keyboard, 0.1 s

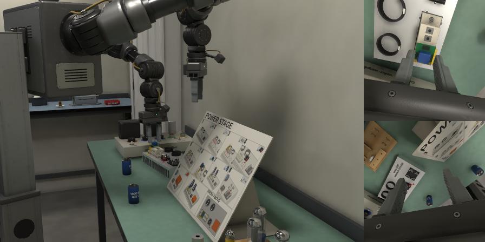R 51 178 1317, 0 100 0, -26 0 -97, 60. L -117 386 1561, 4 100 -6, -87 1 -50, 31. Base. Camera 490, 0 19 98, 100 1 0

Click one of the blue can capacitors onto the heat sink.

L> a7 r10 s10 e2 z28
